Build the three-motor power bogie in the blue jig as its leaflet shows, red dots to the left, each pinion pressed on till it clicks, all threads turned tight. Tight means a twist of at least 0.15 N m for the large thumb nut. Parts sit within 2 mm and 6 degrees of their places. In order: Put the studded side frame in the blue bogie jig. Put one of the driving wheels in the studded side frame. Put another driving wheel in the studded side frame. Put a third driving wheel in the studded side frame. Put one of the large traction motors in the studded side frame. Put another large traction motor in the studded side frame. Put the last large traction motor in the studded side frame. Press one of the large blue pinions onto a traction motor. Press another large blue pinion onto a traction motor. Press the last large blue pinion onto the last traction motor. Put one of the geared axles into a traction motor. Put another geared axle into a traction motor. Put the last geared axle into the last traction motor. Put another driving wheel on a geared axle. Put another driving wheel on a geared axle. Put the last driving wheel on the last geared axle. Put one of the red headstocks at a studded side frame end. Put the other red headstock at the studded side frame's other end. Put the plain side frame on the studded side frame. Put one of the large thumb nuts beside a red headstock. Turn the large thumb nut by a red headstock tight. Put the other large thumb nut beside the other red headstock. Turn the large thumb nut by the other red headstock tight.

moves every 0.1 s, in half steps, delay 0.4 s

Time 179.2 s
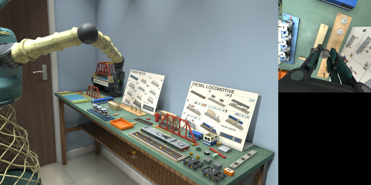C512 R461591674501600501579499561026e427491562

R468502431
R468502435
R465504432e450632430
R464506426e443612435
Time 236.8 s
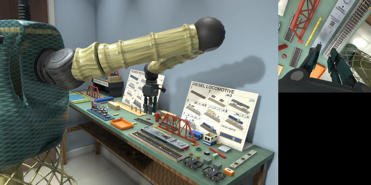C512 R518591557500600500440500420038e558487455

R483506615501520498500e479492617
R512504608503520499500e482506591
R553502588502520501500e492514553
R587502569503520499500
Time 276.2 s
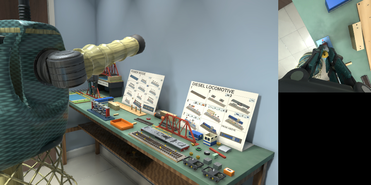C512 R417594661500600500600500494018e496502576

hold
hold
hold
R500500500
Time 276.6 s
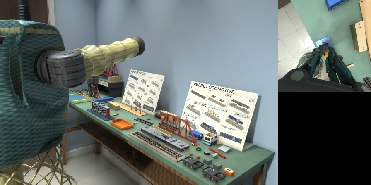C512 R417596661500600500600500494018e495503577

R499504502
R499508502
R500510500
R500510500
R500510500
R500510500
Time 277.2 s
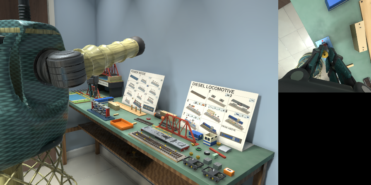C512 R417597662500600500600500494018e495504577

R500510500
R499508497
R499508497
R500506500
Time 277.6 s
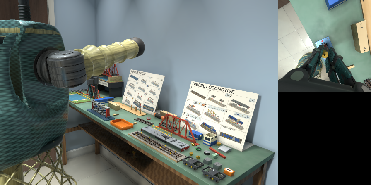C512 R417599662500600500600500494018e495505577

R500506500
R500506500
R500508500
R500506500
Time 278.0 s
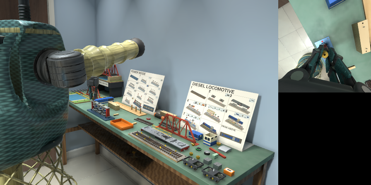C512 R417601662500600500600500494018e495506577

R500504500
R500500500
hold
hold
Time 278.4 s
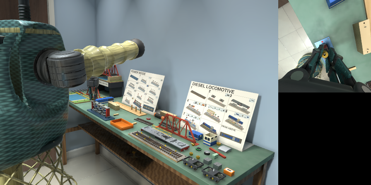C512 R417603662500600500600500494018e495507578

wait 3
R500500500501544498507
R500500500501586498500
R500500500500600500500
R500500500500602500500
R500500500500604500500
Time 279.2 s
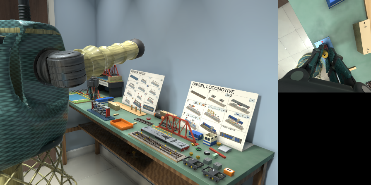C512 R417603662500600500596500472018e495506578

R500500500500604500500
R500502500500604500500
R502502501502604501500e486470501
R502502501503602499500
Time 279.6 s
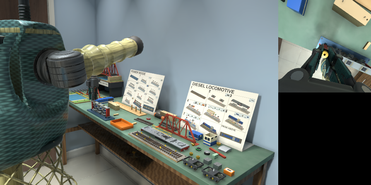C512 R417603662500600500549500413018e493502578

R500502500501602498500
R500502500500604500500
R500502500500604500500
R500502500500602500500
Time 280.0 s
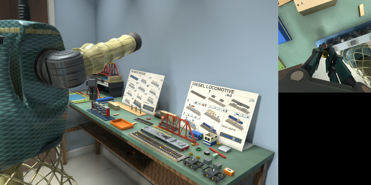C512 R417603662500600500474500404018e490496578

R500502500500604500500
R500502500501606498500e468464503
R500502500501608498500
R500502500500608500500
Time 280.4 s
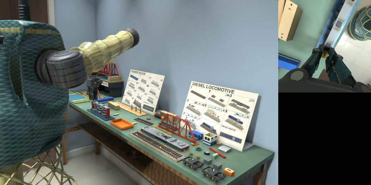C512 R417603662500600500418500442018e486491579

R502502501500608500500e462462501
R502502501500608500500
R500502500501610498500
R500502500501610498500
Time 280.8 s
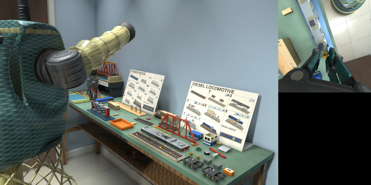C512 R416603662500600500402500520018e480483579

R500502500500612500500e444460500
R500502500500614500500
R500500500499614497500
R500500500498612499500
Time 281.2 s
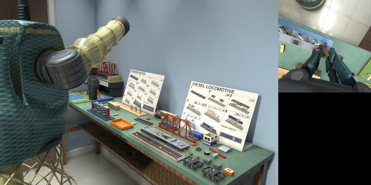C512 R417603662500600500448500586018e471475579

R500500500500588500500
R500500500501542498500
hold
hold
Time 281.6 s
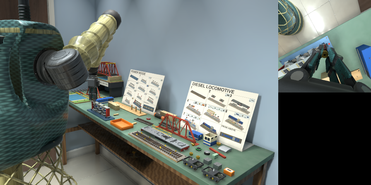C512 R417603662500600500532500595018e458467579

R502500501500450500510e524512502
R500500500500400500508
R502500501500382500500
R500502500500382500500
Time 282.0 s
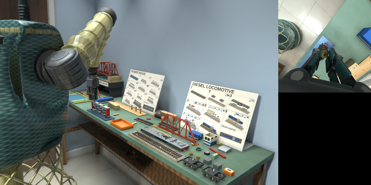C512 R417603662500600500549500587018e455466579

R500500500500386500500e553538500
R498500499500386500500
R500500500500388500500
R500502500500388500500e539536500
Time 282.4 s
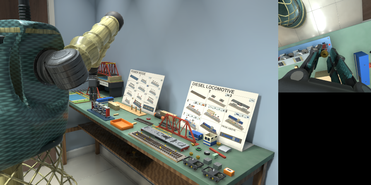C512 R417603662500600500459500591027e468473579

R500500500500390500500
R498500499498392499500
R500500500498392499500
R500500500499394502500e529532498
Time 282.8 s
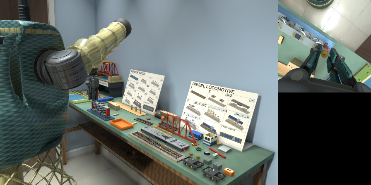C512 R417603662500600500404500529027e477481579

R500500500499394502500
R501500498500396500500
R500500500500396500500
R500500500500398500500
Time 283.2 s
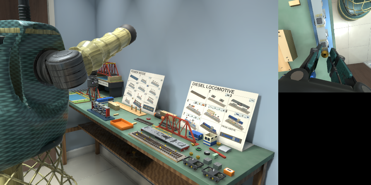C512 R417603662500600500413500451026e484489579

R500500500500398500500
R498500499500398500500e512522500
R498500499500398500500
R500500500500398500500
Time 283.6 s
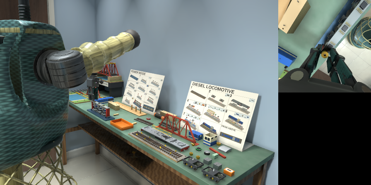C512 R417603662500600500473500404027e489496578

R500500500498398499500
R500500500498398499500
R498502499500396500500
R500500500500398500500
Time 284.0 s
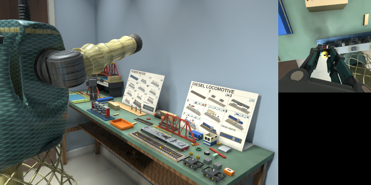C512 R417603662500600500549500413027e492501578

R500498500500398500500
R498500499500398500489
R500500500500452500500
R500500500500534500500
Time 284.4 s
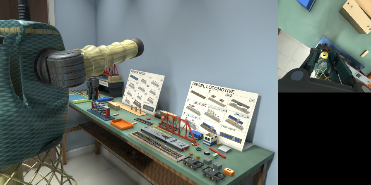C512 R417603662500600500593500463027e495506578

R500498500500586500500e489478503
R500498500500600500500
R500498500500600500500
R500498500500600500500
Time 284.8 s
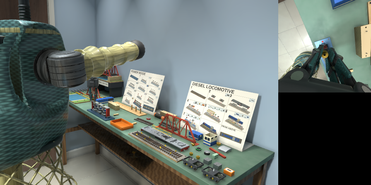C512 R417603662500600500600500492019e495508578

R500498500500602500500
R500498500503602499500
R500498500503602499500
R500498500500602500500
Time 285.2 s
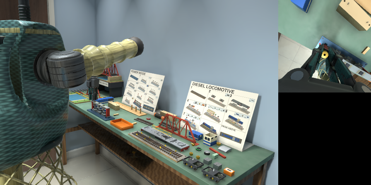C512 R417603662500600499559499419018e493503578

R500498500500604500500e483470502
R500498500503606499500
R500498500501606498500
R500498500500604500500
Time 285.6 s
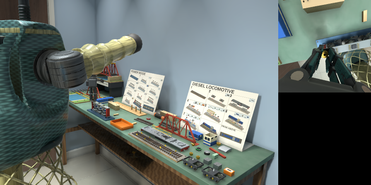C512 R417603662500600499485499401018e491499578

R500498500502604501500
R500498500501606498500e474464501
R500498500501606498500
R500498500500606500500
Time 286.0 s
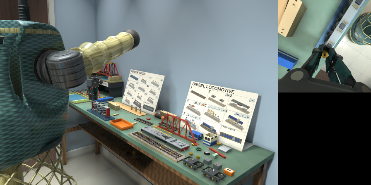C512 R417603662500600500425500434018e487492579

R500498500500608500500e465462501
R500498500501608498500
R498498499501610498500
R500498500500612500500
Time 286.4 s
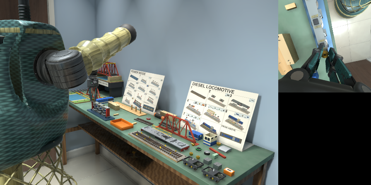C512 R417603662500600500402500518018e482486579

R500498500500612500500e452458500
R500498500501614498500
R500498500501616498500
R500498500501616498500
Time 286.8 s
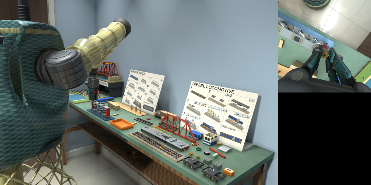C512 R417603662500600499448500585018e473477579

R500498500500594500500
R500498500500548500500
hold
hold
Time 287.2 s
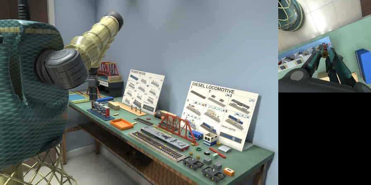C512 R417603662500600500522500598018e461469579

R500498500500450500510e519510499
R500498500501400498508
R500498500500386500500
R501500498500386500500
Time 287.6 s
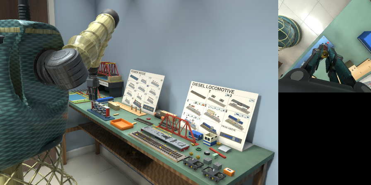C512 R417603662500600500542500591018e458468579

R500502500500388500500
R500500500500388500500e546538501
R500500500500390500500
R500500500500392500500
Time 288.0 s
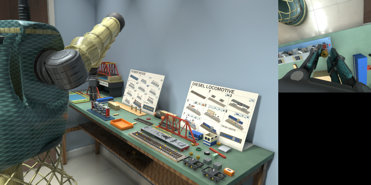C512 R417603662500600500464500593027e469474579

R500500500500392500500e535536499
R500500500499392502500
R498500499498392499500
R499502497498394499500
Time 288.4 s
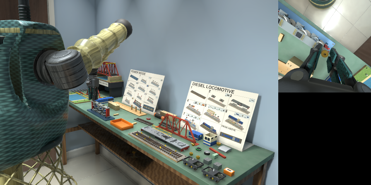C512 R417603662501600500407500536027e479483579

R500500500500394500500e522528499
R500500500500396500500
R498500499500396500500
R500500500499398502500
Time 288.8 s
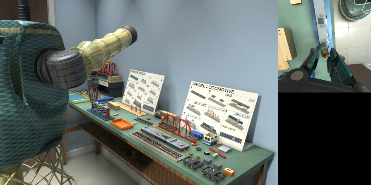C512 R417603662501600500415500448027e485491579

R500500500499398502500
R500500500500398500500
R498498499500396500500e506516501
R498500499500396500500
